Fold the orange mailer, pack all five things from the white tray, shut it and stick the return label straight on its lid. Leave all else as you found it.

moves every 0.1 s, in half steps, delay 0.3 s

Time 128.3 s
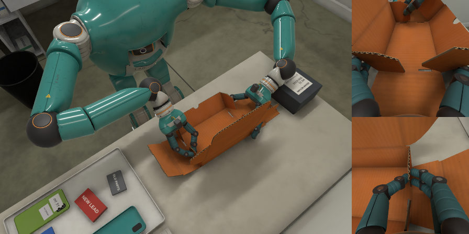C559 R500688330550564441421506439000t500492645i512507646m488507646e409637324 L540694360430548448445510583126t500593634i512407635m488413638e586655465

L502496500504500504500t500493505i500505503m500499499
Lt500489507i500507505m500501500
L502496498504500502500t500491506m500507503
L502496498504500502500i500506504m500509504
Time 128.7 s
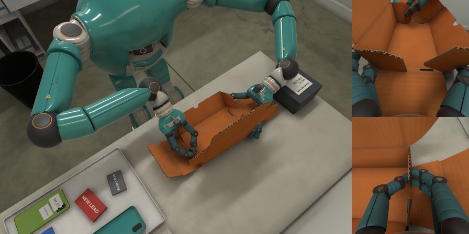C559 R500688330550563441421506439000t500492645i512507646m488507646e409638324 L540693360429548449445505583126t500596631i512403632m488421644e586655464

L502498498m500509503
L502500498t500493505i500506503m500509504
L502498498502498502500m500509504
L502498498
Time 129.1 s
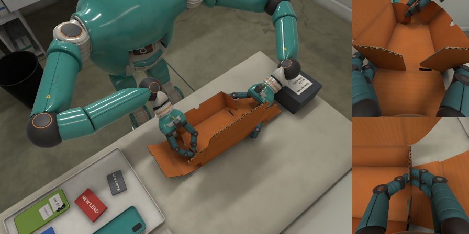C559 R500688330550563441421506440000t500492645i512507646m488507646e409638324 L541692360427548451445502583126t500590635i512409636m488421644e586655463

Lt500492504i500503501m500509503
Lt500492504i500503501m500509503
Lt500491505i500504502m500510504
hold
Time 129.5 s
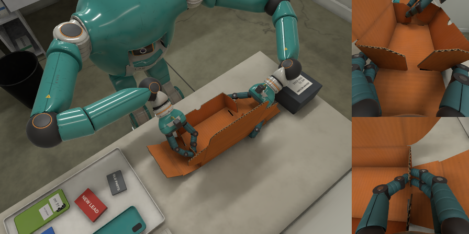C559 R500688330550563441421506440000t500492645i512507646m488507646e409638324 L541692360427548451444500583126t500588637i512415639m488424645e586655463

Lt500493504
Lt500493504i500502501m500510504
hold
Lt500489505i500504502m500513504
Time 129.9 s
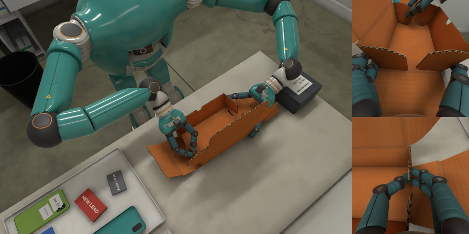C559 R500688330550563441421506440000t500492645i512507646m488507646e409638324 L541692360427548451444500583126t500586638i512419641m488426646e586655463

Lt500489506i500504502m500514504
Lt500488506i500504502m500514504
Lt500484507i500509504m500518503
Lt500484507i500509504m500519502
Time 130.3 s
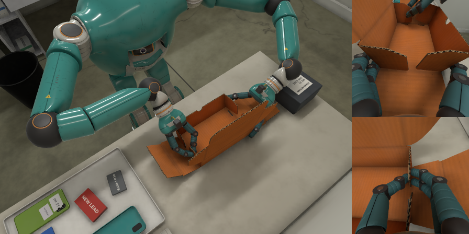C559 R500688330550563441421506440000t500492645i512507646m488507646e409638324 L541692360427548451444500583126t500586638i512420642m488426647e586655463

Lt500484507i500508504m500519502
Lt500485507i500506503m500518502
hold
hold
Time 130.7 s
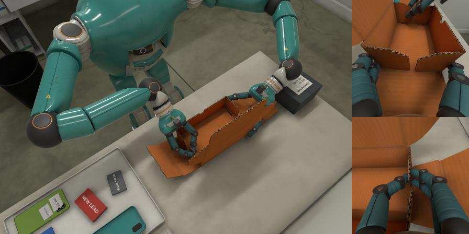C559 R500688330550564441421506439000t500492645i512507646m488507646e409638324 L541692360427548451444499583126t500581641i512427645m488431647e586655463

hold
hold
Rt500506497i500496499m500497499 Lt500487506i500504502m500516503
Rt500499500i500499500m500499500 Lt500488505i500503501m500515503
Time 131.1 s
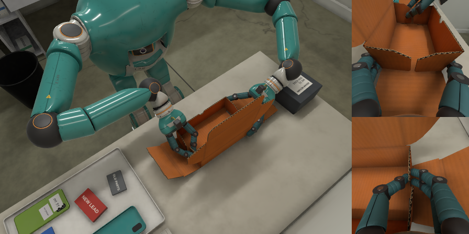C559 R500689330550564441421506439000t500492645i512507646m488507646e409638324 L541692360427548452444499583126t500582642i512429646m488432646e586655462

Rt500498500i500501500m500502500 Lt500489505i500502501m500514503
Rt500497500i500503500m500503500 Lm500513503
Rt500497500i500504500m500504500 Lt500490505i500501501
Rt500493500i500509500m500508500
Rt500491500i500510500m500509500 Lt500490504
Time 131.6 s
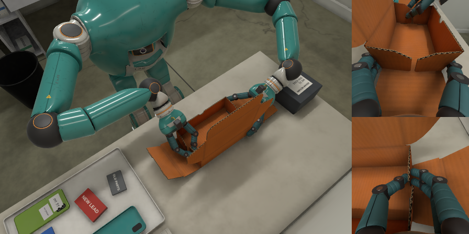C559 R500689330550564441421506439002t500489646i512508647m488508646e410638324 L541692360427548451444499583126t500582642i512429647m488432646e586655462

Li500504501
hold
hold
Rm500501500 Li500503501
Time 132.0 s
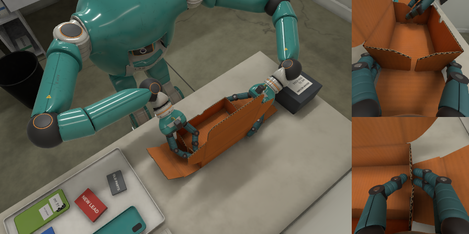C559 R500689330550564441421506439015t500484646i512515647m488515646e410638324 L541692360427548451444500583126t500583642i512427646m488432646e586655463

Li500502501
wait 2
R494476502
R480434507502500500500
R468414503512496500500
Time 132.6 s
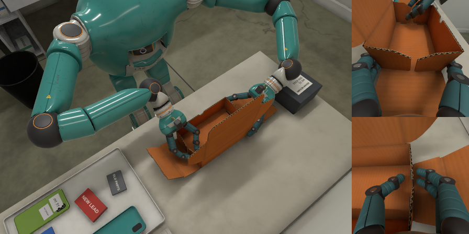C559 R500689330550564441421506439023t500479645i512520647m488519646e410638324 L541692360427548451444500583126t500582642i512427646m488432646e586655463

R462426491524490499500e408440514
R460446483532488497500 L500500500
R461460479536488497500
R461474477536486497500
